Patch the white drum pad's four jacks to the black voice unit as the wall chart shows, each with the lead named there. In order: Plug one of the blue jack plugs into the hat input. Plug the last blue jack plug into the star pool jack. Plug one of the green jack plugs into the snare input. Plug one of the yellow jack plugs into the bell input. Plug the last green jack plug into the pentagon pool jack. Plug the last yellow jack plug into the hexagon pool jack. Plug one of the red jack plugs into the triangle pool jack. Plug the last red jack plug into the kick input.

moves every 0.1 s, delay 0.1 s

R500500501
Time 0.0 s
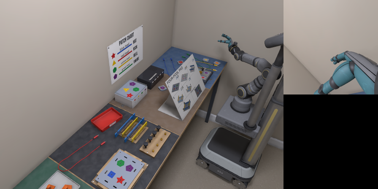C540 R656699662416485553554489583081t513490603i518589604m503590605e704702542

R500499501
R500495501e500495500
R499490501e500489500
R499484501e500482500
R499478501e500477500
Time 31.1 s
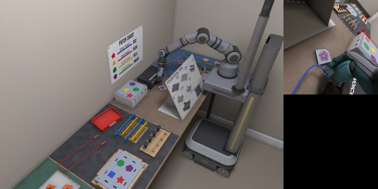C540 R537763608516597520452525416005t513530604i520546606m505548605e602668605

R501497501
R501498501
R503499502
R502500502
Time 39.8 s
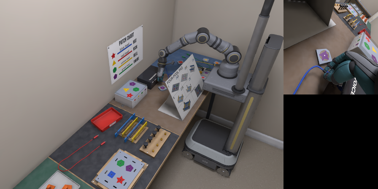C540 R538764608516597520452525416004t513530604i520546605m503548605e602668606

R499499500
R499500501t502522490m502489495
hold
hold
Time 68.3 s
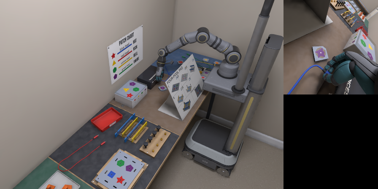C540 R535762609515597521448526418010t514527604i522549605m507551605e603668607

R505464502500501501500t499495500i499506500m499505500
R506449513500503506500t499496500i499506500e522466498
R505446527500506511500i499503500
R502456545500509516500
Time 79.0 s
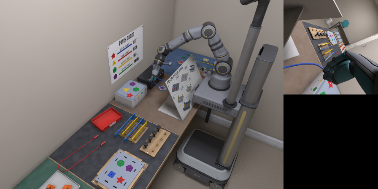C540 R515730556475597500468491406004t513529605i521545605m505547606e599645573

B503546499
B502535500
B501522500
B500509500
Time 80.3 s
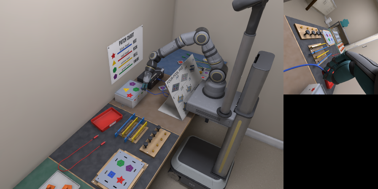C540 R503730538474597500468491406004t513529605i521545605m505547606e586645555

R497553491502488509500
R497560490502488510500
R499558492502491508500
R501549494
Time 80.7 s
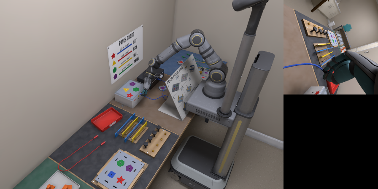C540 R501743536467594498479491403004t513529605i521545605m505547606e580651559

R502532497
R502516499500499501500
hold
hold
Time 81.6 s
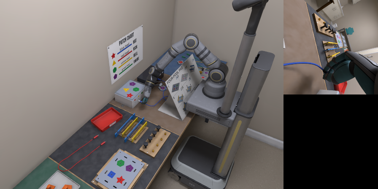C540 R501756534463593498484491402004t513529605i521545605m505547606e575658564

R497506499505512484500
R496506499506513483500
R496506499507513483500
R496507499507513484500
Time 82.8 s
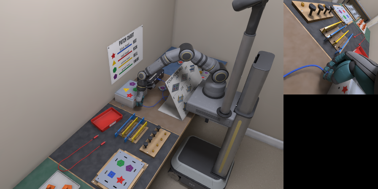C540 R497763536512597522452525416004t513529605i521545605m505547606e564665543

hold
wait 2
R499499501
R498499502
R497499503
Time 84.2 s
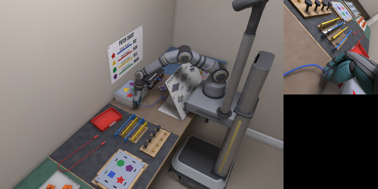C540 R493763538513597523452526416004t513529605i521545605m505547606e562668543

R498499503
R496499505
R494498506
R493498508
R492498509500500500500
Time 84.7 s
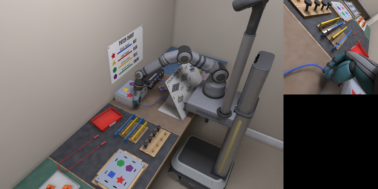C540 R493763538513597523452526416004t514529605i521545605m505547606e562669543

R492499509
R492499509
R492499510
hold
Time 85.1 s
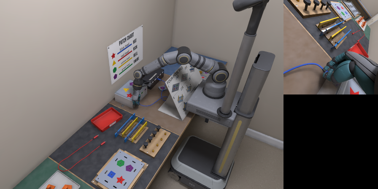C540 R491763539514597522453526416004t515530605i522546605m506548606e561671544

hold
hold
hold
R499499502
R503499498
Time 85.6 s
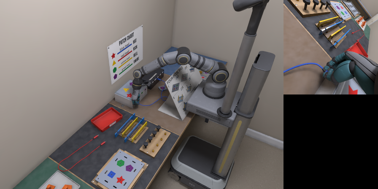C540 R491763540514597522453526416004t515530604i522547605m506548606e561672544

hold
hold
R502500499
hold
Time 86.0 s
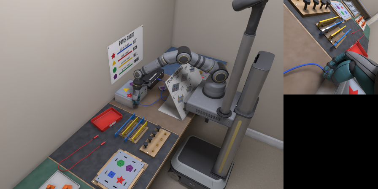C540 R491763540513597523452526416004t514530604i522546605m506548606e561670544

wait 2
R500499501t502521491i497491496m499488493
R499499501t500512496i497496498m499494496
Rt499501499i499502500m500501498
Rt499497500i500505500m500504499
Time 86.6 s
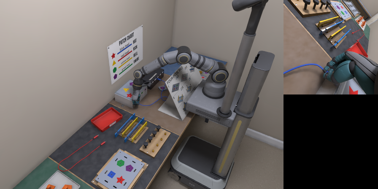C540 R491763540513597523452526416005t513530605i521546605m505548606e561670544

Ri500505500
Rt499498500i499504500m500503500
Ri499502500m500501500
hold
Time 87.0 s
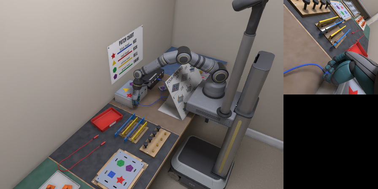C540 R491763540513597523452526416012t513527605i520552605m505552605e561670544

R502489501t500496500i500504500m500504500
R505472500500501500500e509483494
R510453503500505500500
R515440508501511499500
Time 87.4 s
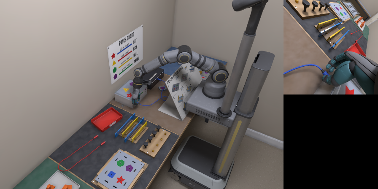C540 R491758540513597523452526416019t512523605i520555605m505555605e562668544

R521434516502519499500
R525435525504528498500
R529439532506534498500
R530444537508538497500
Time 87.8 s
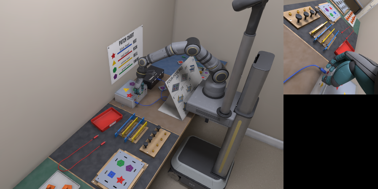C540 R497740543517596522438528426021t513523605i520556605m505556605e572655541

R531448539509539497500
R531451540510540497500
R531455541511540498500
R530460543513540499500
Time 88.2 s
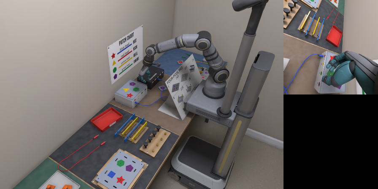C540 R508721557530593521413536466021t513523605i520556605m505556605e585644539

R529468544514540502500
R528477546515539505500
R528487547516538508500
R527497548516537511500e522492498
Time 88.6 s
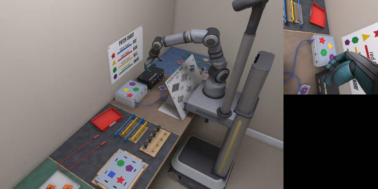C540 R516712568536591519407536505021t513523605i520556605m505556605e596639538

R525506548515536514500
R524514548514535517500
R523520549514535518500
R523523549513534520500
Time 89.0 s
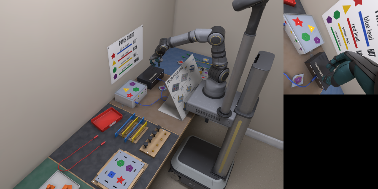C540 R525713585530593520416516551021t513523605i520556605m505556605e602637538

R522525549512534520500
R522526549511534521500
R523526549509535521500
R525526549508535521500
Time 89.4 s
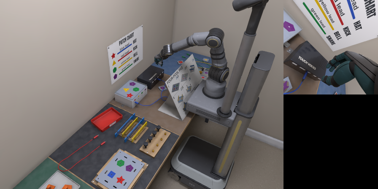C540 R532722601518596522440492580021t513523605i520556605m505556605e599638534

R527527550506536520500
R530528551505537519500
R532529552503537519500
R535530552502538518500
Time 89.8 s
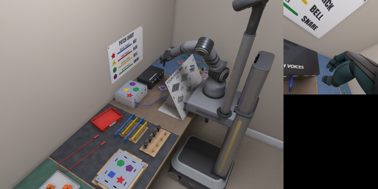C540 R540731616506597523479478595021t513523605i520556605m505556605e585647526

R538532551500538517500
R540533551498538515500
R542534551497538514500
R542534551496538514500
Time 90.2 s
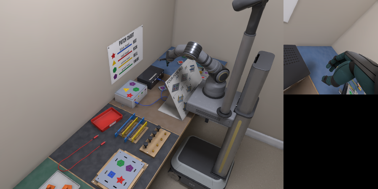C540 R552741633497597522524479595021t513523605i520556605m505556605e571657533

R541532549496537513500
R537529544495534512500
R529522534496526509500
R518513520
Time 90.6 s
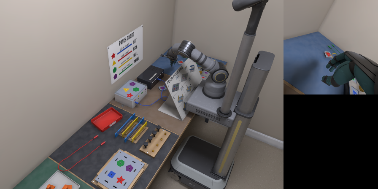C540 R562750646493598520558488580021t513523605i520556605m505556605e566664550

R508506509499507503500
hold
hold
hold
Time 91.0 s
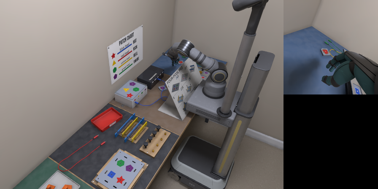C540 R567753651490598519569493572021t513523605i520556605m505556605e566666557

hold
hold
R500499500
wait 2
B500497500
R500500500 B500488500
B500475500
B500462501
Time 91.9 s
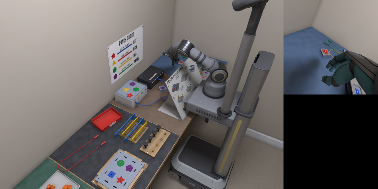C540 R567753652491598519569492572021t513523605i520556605m505556605e567666559

R501500502 B500452501
B501443501
B501437501
B500435501
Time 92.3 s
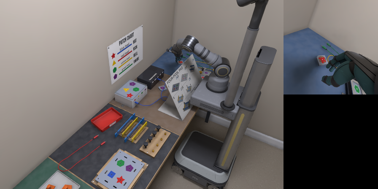C540 R577753668490598519569493572021t513523605i520556605m505556605e577666575

B500435500
B500438500
B500444501
B500454501
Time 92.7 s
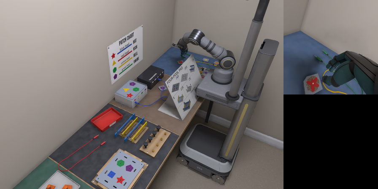C540 R592753692490598519569493572021t513523605i520556605m505556605e591666598

B501465501
B501477500
B500490500
hold
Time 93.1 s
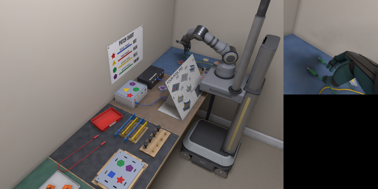C540 R599753704490598519569493572021t513523605i520556605m505556605e599666611

hold
hold
hold
hold
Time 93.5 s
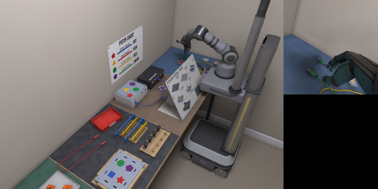C540 R600753705490598519569493572021t513523605i520556605m505556605e600666611

hold
R499513508494501497500
R498526516489501495500
R497539522485502493500
R497544523485502493500
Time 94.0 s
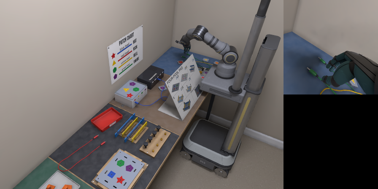C540 R599756707493599515569494572021t513523605i520556605m505556605e599668615

R498541516488501495500
R500533509
R500521504497500499500
hold
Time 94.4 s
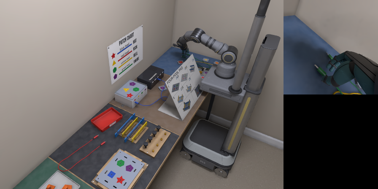C540 R599768712500600501570499572021t513523605i520556605m505556605e600679628

hold
Rt500503500i500498500m500498500
Rt500506500i500496500m500495500
Ri500496500
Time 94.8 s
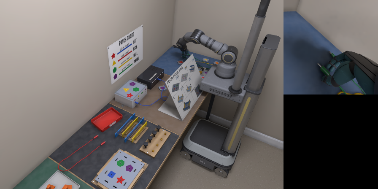C540 R599772712500600500570500572021t512523605i520556605m505556605e600681629

R501501500t500506500i500496500m500495500
Rt500506499i500496500m500495500
Rt500507499i500496500m500495500
Rt500507499i500495500m500495500
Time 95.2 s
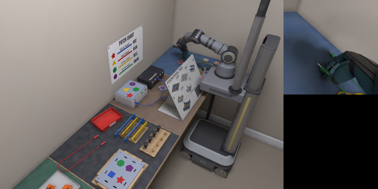C540 R599772712500600500570500572011t512526605i520551605m505550605e600681629

Rt500502499i500499500m500499500
Rt501511497i499497499m500496498
Rt502519493i498493497m499493496
Rt503525489i498490495m499490494
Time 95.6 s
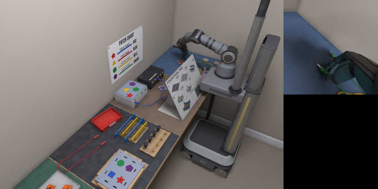C540 R599772712500600500570500572008t513527605i520549605m506548606e600681629

Rt503523490
Ri498489496m499489495
hold
hold
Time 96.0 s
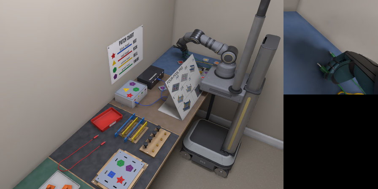C540 R599772712500600500570500572005t513530604i520549605m505547605e600681629

R500488499
R500474497
R497456492500500501500
R494444485501499502500
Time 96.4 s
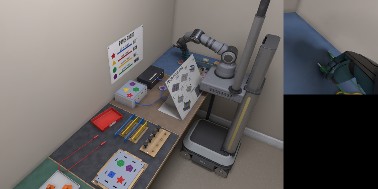C540 R599769712500600500570500571005t513530604i519549605m504546605e600679628

R488441473502499503500
R484445463503498505500
R478455452504498507500t502522491i498487495
R474464445505498508500
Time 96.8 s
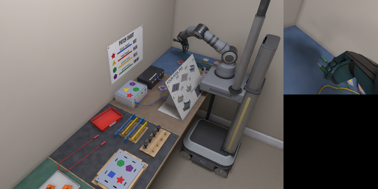C540 R597754707498600502569500572005t513530604i519549605m504546605e602665619

R472473440505497509500
R470479437506497509500
R469483436506497510500
R469485436506497510500
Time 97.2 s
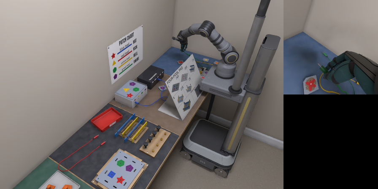C540 R588742690488599507567502574005t512530604i519548605m504546605e607654601

R469486436506497510500
R469487436505496509500
R468490436504496507500
R468494436502496505500
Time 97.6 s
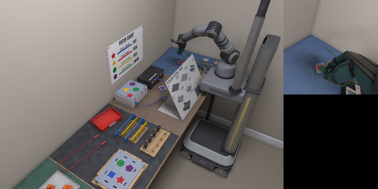C540 R577736667476596515563504577005t512530604i519548605m504546605e614649585

R468499436499495502500t501522491e514498475
R469504436497494500500
R469509436494493498500
R470513437491493496500
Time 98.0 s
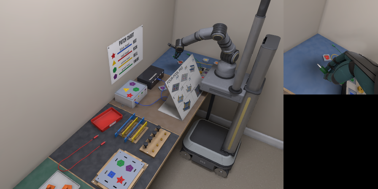C540 R566735646471595514559506581005t511530604i519548605m504546605e619648576

R470517438489492494500
R470519439487492493500
R470521440487492493500
R471521440486492493500
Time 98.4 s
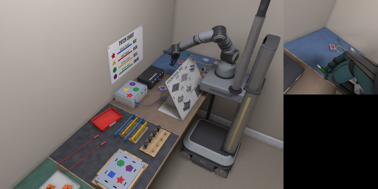C540 R557740625476597503553511584005t510530604i519548605m504547605e617651573

R471521440486491493500
R472521441486491494500
R475519448488492495500
R479515457489494496500
